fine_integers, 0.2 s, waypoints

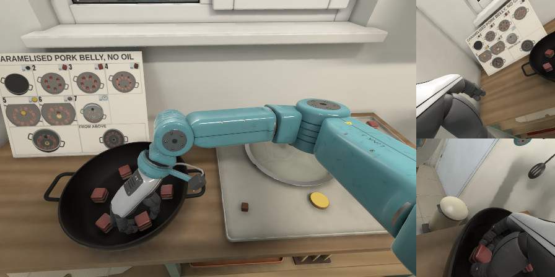R 452 11 27, 0 0 -100, -11 99 0, 28, tips 14 25 124, 22 68 126, 4 68 125. L 410 330 264, 0 0 -100, -100 0 0, 96, tips 15 12 123, 21 -106 124, 4 -106 125. Base. Head -26 42. Camera 218 -36 437, 67 -32 -66, -43 -90 0
45228,1068,2699,1779,-31353,-33,2817,1431,2496,12448,2174,6796,12554,424,6830,12534,41029,33029,26362,-22204,22188,66,9600,1518,1202,12308,2120,-10568,12423,412,-10621,12529,0,0,0,-4467,7253

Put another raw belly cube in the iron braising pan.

44371,-2298,9468,1548,-31385,-61,3530,1432,2110,12445,2171,7171,12551,423,7218,12531,41015,33026,26384,-22215,22214,0,9600,1518,1202,12309,2120,-10568,12423,412,-10621,12529,-20,-23,-1,-4441,7262
